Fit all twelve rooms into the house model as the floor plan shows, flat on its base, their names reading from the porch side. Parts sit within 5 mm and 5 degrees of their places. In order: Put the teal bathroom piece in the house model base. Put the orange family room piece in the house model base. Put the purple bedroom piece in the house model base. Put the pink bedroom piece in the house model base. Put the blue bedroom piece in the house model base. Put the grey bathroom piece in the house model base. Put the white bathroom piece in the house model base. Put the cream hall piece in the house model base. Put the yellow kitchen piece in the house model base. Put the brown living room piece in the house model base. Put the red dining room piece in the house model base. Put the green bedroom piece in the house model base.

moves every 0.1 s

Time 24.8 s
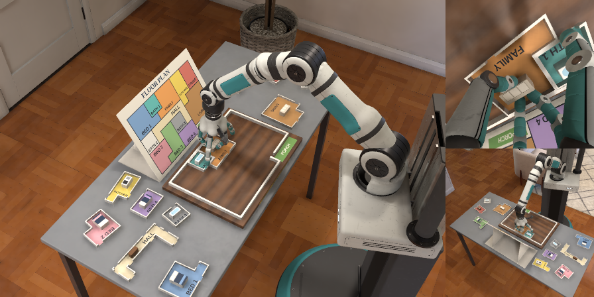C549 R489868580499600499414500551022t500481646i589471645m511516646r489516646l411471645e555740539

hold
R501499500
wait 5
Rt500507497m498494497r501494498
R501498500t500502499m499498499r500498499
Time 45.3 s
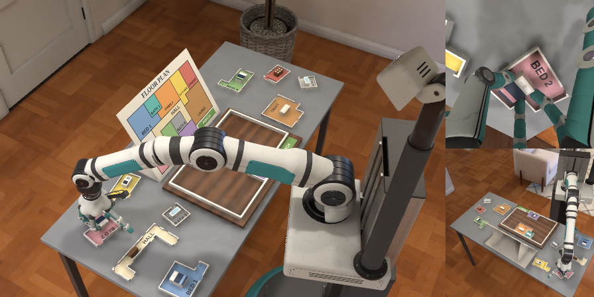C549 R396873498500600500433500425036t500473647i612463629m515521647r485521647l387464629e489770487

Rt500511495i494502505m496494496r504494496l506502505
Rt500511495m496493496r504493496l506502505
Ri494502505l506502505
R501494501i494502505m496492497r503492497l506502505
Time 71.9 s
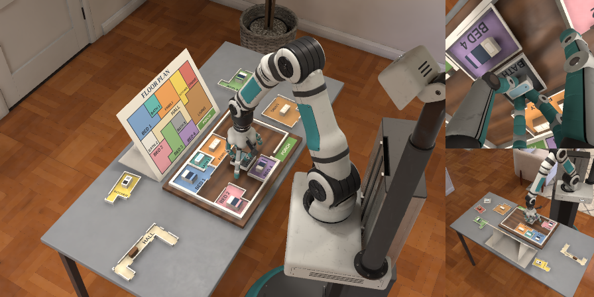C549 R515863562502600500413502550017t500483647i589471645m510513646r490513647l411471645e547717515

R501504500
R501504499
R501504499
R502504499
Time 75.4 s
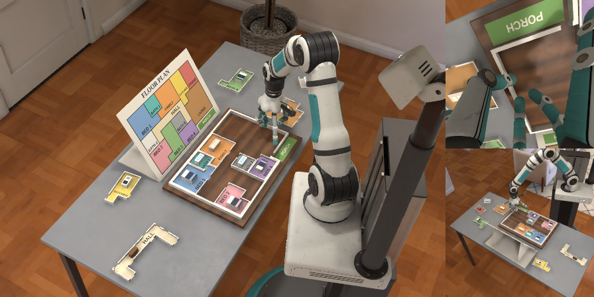C549 R545859602500600499402500521029t500478647i611464631m513518647r486518647l388464630e561724532

R538500552501489500500l499500499
R538499552501488500500
R537499551501488500500
R536499549501489500500
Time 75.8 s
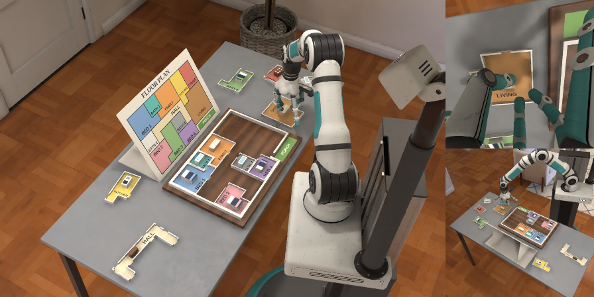C549 R561859625500600499400500503029t500478647i611464631m513518647r486518647l387463629e569735544

R532499543501491500500
R526500534501493499500
R517500523501495499500
R509499512501497500500
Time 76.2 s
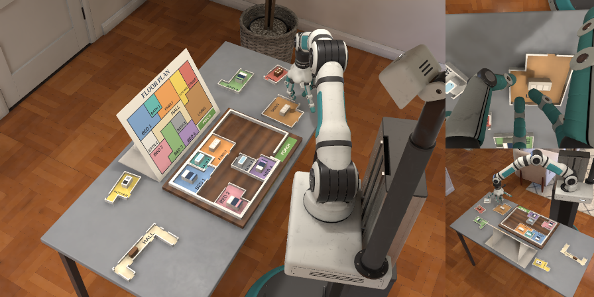C549 R573859640500600499400500491029t500478647i611464631m513518647r486518647l387463629e574746552

R503498504
hold
hold
R500500499
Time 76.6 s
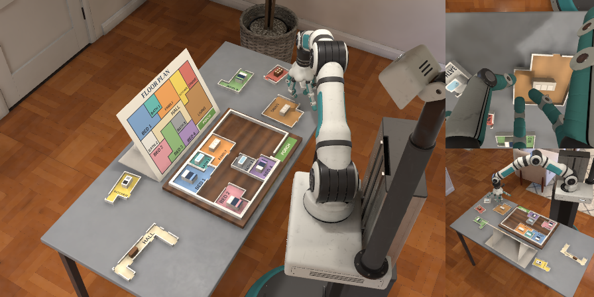C549 R574859641500600500400500491029t500478647i611464631m513518647r486518647l387463629e574746552

hold
hold
hold
B499495500
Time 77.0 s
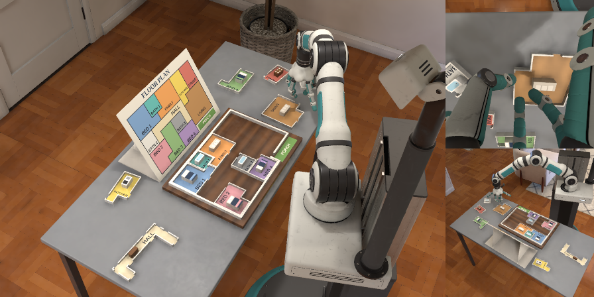C549 R574859641500600500400500491029t500478647i611464631m513518647r486518647l387463629e574746553

B497484500
B496473500
B494464500
B493457500
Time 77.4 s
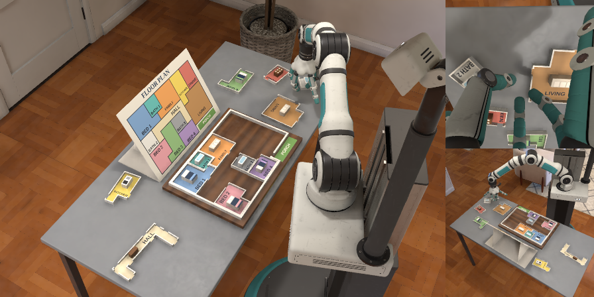C549 R578859654500600500400500491029t500478647i611464631m513518647r486518647l387463629e578747563

B492454500
B492454500
B493458500
B495466500
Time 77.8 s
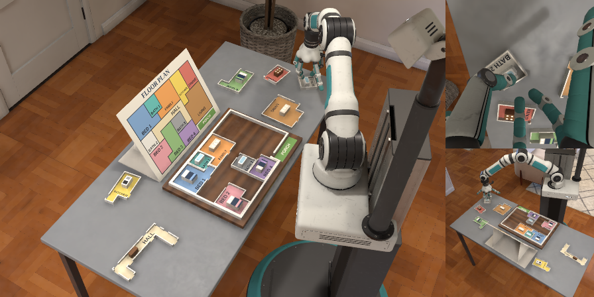C549 R585859672500600500400500491029t500478647i611464631m513518647r486518647l387463629e584746581

B496475500
B498486500
hold
hold
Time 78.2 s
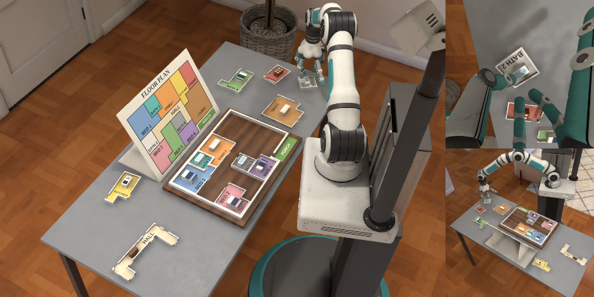C549 R586859677500600500400500491029t500478647i611464631m513518647r486518647l387463629e586746588

hold
hold
hold
hold
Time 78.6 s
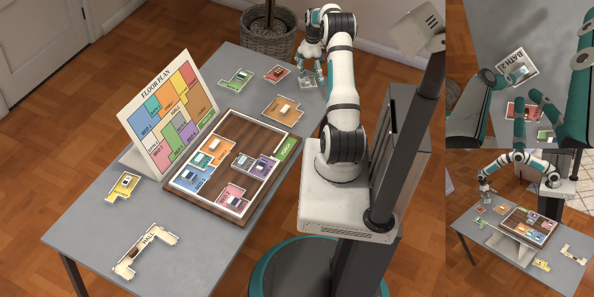C549 R586859677500600500400500491029t500478647i611464631m513518647r486518647l387463629e586746588

hold
R500504499
R501511500
R501517500
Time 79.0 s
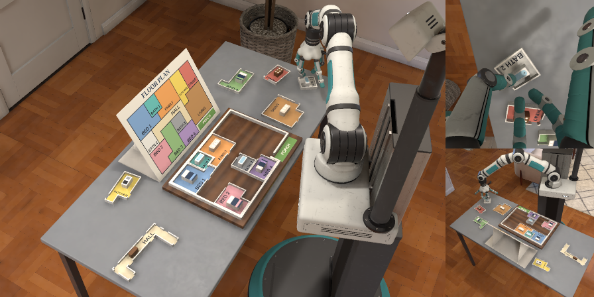C549 R586863677500600500400500491029t500478647i611464631m513518647r486518647l387463629e587748589

R501520499
R500519499
R500517499
R500512500
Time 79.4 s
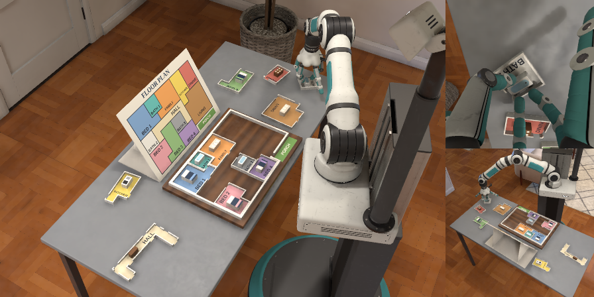C549 R586871677500600500400500491029t500478647i611464631m513518647r486518647l387463629e587752591

R500509499
R500505499
R500503499
hold
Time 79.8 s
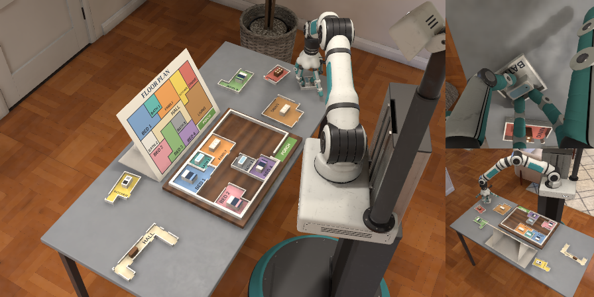C549 R586873677500600500400500491029t500478647i611464631m513518647r486518647l387463629e587754592

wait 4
R500499498
hold
hold
hold
Rt500504500i502500498m498496500r503497500
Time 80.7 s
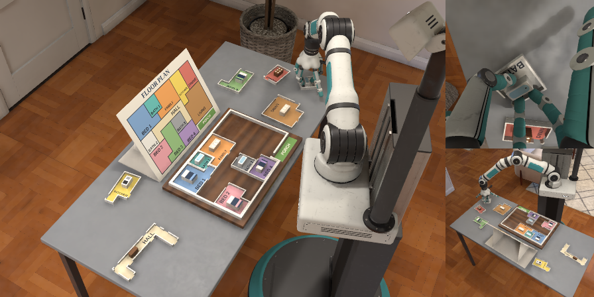C549 R586873677500600500400500491029t500478647i611464631m513518647r486518647l387463629e587754592

Rt500505500m497495500r504495500
Rt500505500
Rt500505500i502499498m496495499r504495499
Rt500501500r501499499
Rt500504498i502499498m497496498r503496498l501500501
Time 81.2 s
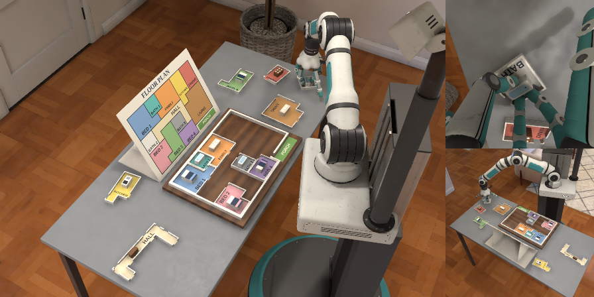C549 R586873677500600500400500491019t500482648i611464631m510514648r490514647l387463629e587754592

Rt500508495i499500501m496494496r504493496l505501504
Rt500511494i495502504m495492495r505492495l506502505
R500496499i492503506l506502505
R500492499i493502505r504492496l506502505
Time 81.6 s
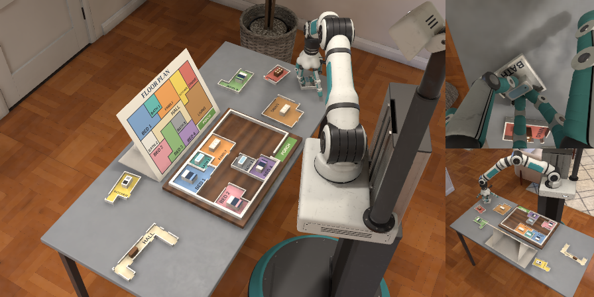C549 R586873677500600500400500491017t500483647i607466635m509513647r491513646l392465634e587754592

R499486498i494502505l506502505
R498479497i494502504m496492495l506502505
R494474491500501500500i494502504l506502504
R488472481500502500500m497492496l506502504
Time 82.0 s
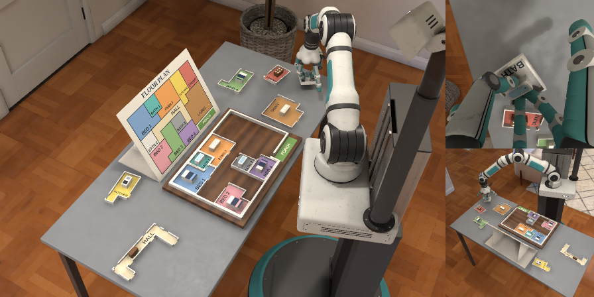C549 R585864674500600500400500492016t500483647i598468641m509513646r491513647l400467640e586748589

R480474469500504500500i494502503
R472480459500505500500i494502503l505502503
R468487452500506500500
R466492448499506500500i495502503r503492496
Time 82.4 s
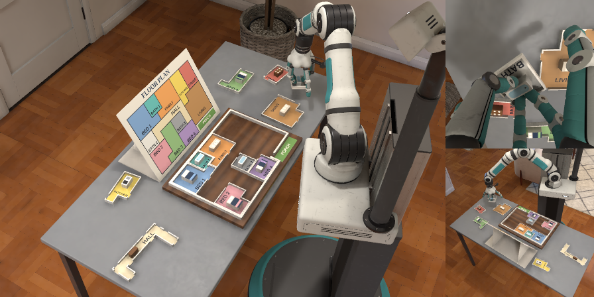C549 R574857659500600501400500498017t500483647i593470643m509513647r491513647l405469643e581733577

R465496447499506500500l503501501
R465498447499506500500
R465499447499506500500m497492496l503501501
R465499447500507501500t500511494l503501501
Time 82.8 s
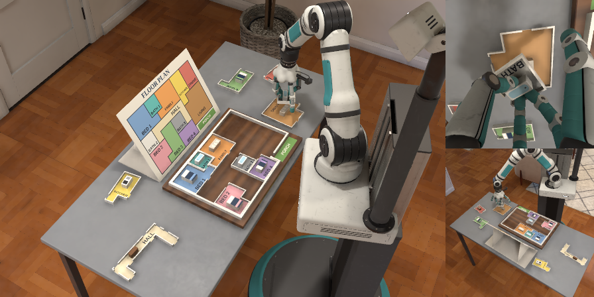C549 R559856636500600500400500508017t500483647i590471645m509513647r491513647l408470644e575722565

R465499447500507501500
R465499447499506500500
R465499447499506500500
R466499447499506501500
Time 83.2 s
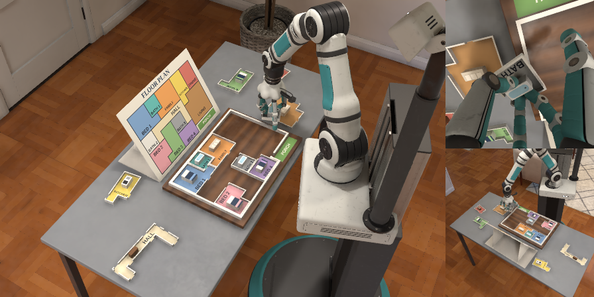C549 R543856613500600501402500518017t500483647i589471645m509513647r491513647l411471645e569715553

R466499447499506501500m498491496r502491496
R465499448500506500500
R465499448500506500500
R465500447499506501500
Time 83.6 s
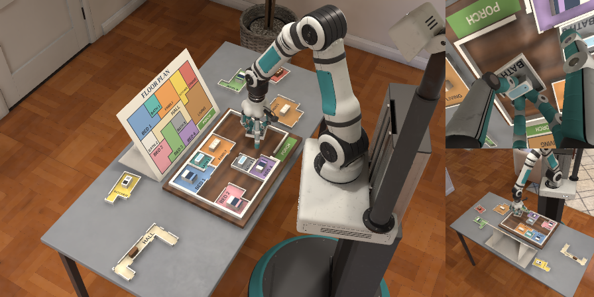C549 R526856588501600501404500528017t500483647i589471645m509513647r491513647l411471645e564712541

R465500448499506501500
R465499448499506501500
R465499448499506501500
R465499448499507501500
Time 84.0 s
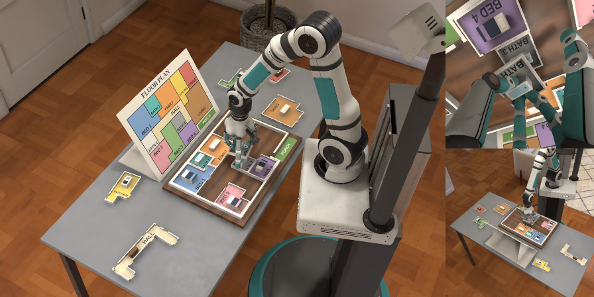C549 R510856565500600501407500537016t500483647i589471645m509513647r491513647l411471645e559710532

R464499448499507501500
R464499448499506501500
R465501449499506501500
R466503450499506501500
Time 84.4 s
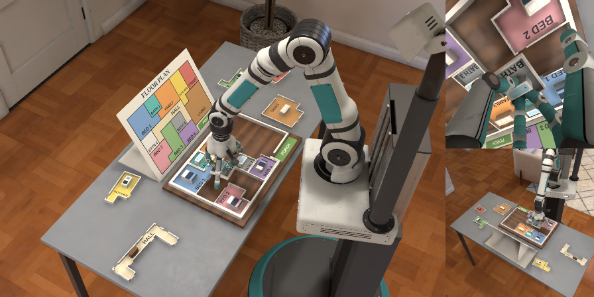C549 R495856542500600501411499546016t500483647i589471645m509513647r491513647l411471645e553711524

R470506456499505500500
R477510466499504500500
R485513478
R492512489499501501500m499491496r501491496
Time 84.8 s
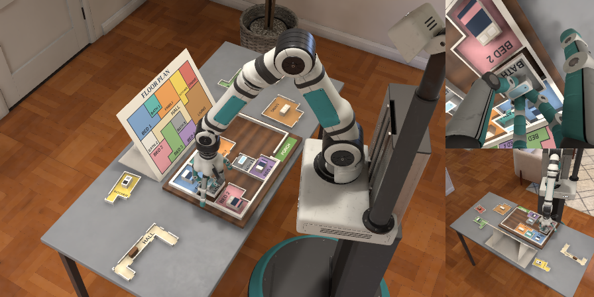C549 R486861529501600501414500551016t500483647i589471645m509513647r491513647l411471645e544715519

R497508497
R499503500
hold
hold
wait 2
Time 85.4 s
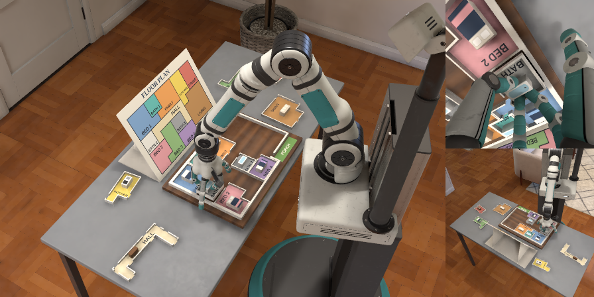C549 R485863528500600501414500551017t500483647i589471645m510513647r491513647l411471645e542716519

R501499502
R502499503
hold
hold
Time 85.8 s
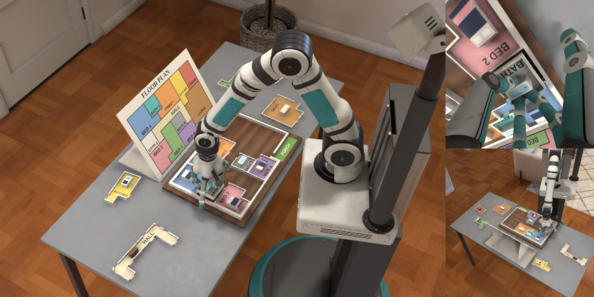C549 R485863529500600501414500551017t500483647i589471645m510513647r491513647l411471645e542716519

hold
R501500500
R501501499500500499500
R501503499
R500503500
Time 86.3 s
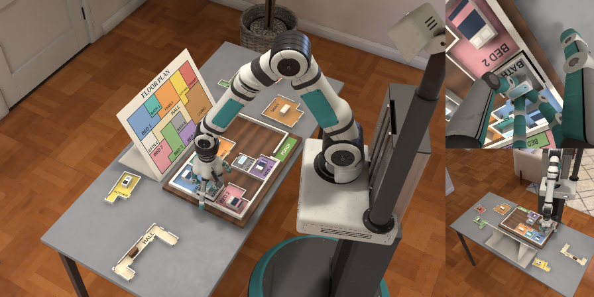C549 R485864528501600501414500551017t500483647i589471645m510513647r491513647l411471645e541717519

R501503501499500500500
R501504501
R501505501t500512494m500491497r500491497
R501504500
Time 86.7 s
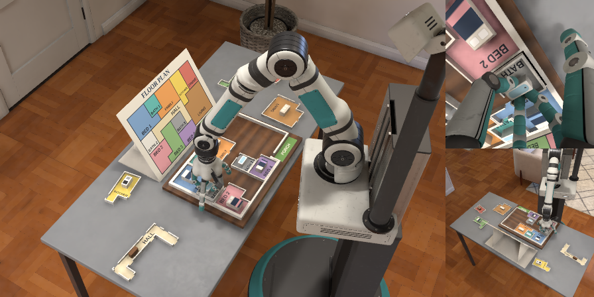C549 R485866529501600500414501551017t500483647i589471645m510513647r491513647l411471645e539718520

R501504499
R500504499
R500504499
R501505500
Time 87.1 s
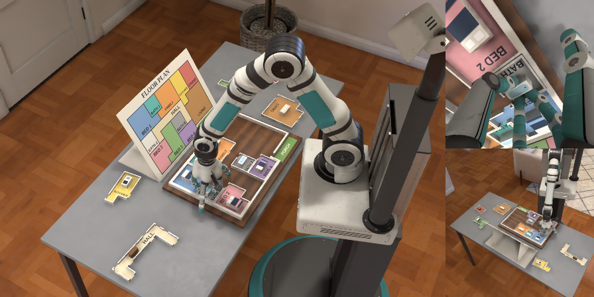C549 R485868528501600500414501551017t500482647i589471645m510512647r490512647l411471645e538719520

hold
R501499501
hold
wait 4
R502499500t500510495m500494497r500494497
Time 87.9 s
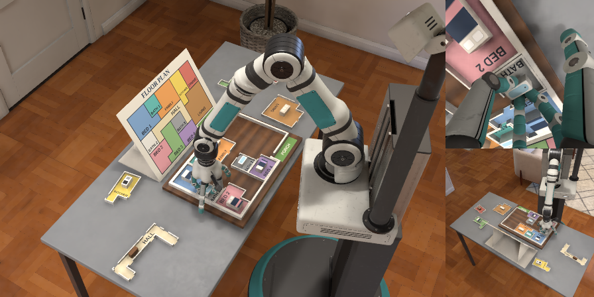C549 R485868528501600500414501551017t500482647i589471645m510512647r490512647l411471645e537719520

Rt500503498m500498499r500498499
R501498501t500499500m501500500r499500500
Rm501500500r499500500
Rm501501500r499501500
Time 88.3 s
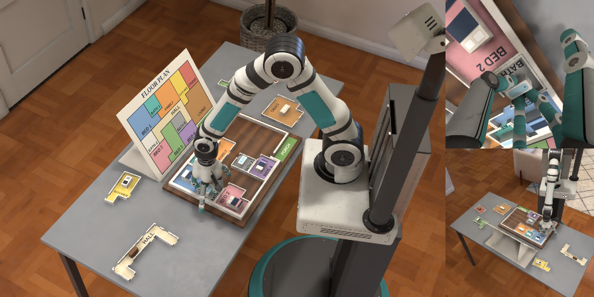C549 R485868528501600500414501551019t500480647i589471645m510513647r490513647l411471645e538719520

Rt500500499m501501500r499501500
R501496500t500497500m502503500r498503500
R501491500t500495500i508497496m504505500r496505500l492497496
R500486499t500496500i513496492m503504500r497504500l485495491
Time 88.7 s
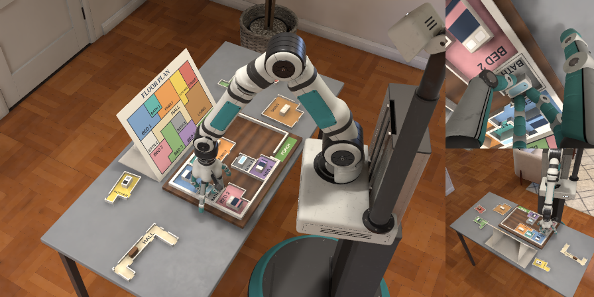C549 R485867528501600500414501551023t500479647i590471645m511515647r489515647l410471645e539718520

R497483497t500500499i513496492m501502500l484495491
R490484490i512496492r500501500l485495490
R481486481i512496491l490497492
R470491470500501500500t500501500i509497492l494498495
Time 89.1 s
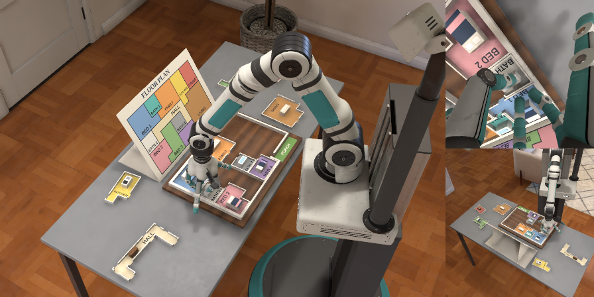C549 R480860523501600500414501551029t500477646i607466635m513518647r487518647l391465633e541716517

R463495462500502500500
R458498458i503499497l496499496
R457499457500501501500l498499498
R457499457500501501500
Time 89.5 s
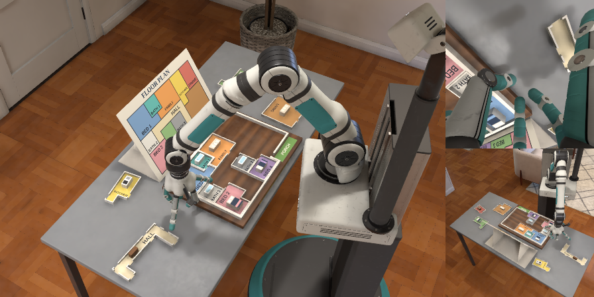C549 R462859506501600501415501553028t500478646i609465632m513518647r487518647l388464630e532723509

R457499457499502501500
R457499457i504499496
R457499458499501501500
R458499459500501501500
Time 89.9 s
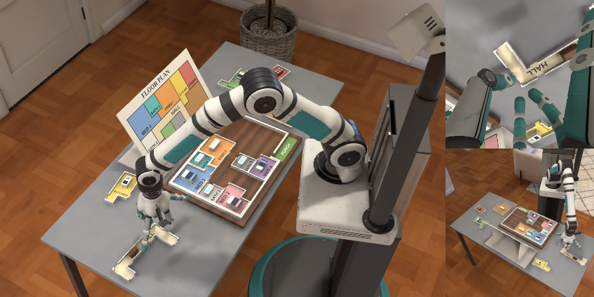C549 R445859489501600500416501555028t500478646i611464631m513518647r487518647l387463629e522733501

R460499461500501501500
R468499468499501501500
R477499476499501501500
R487499487
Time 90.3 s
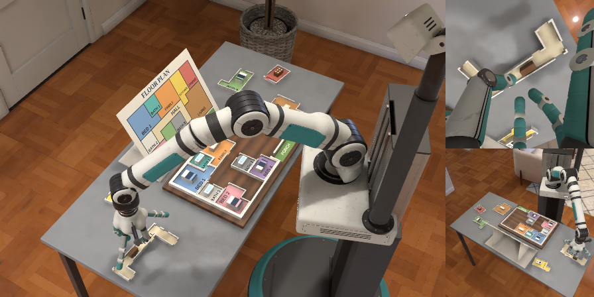C549 R428859472501600501417500556028t500478646i611465631m513518647r487518647l387463629e514745494

R495499495
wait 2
R501499501
hold
R501500500t500502500i502499498m499499499r501498499
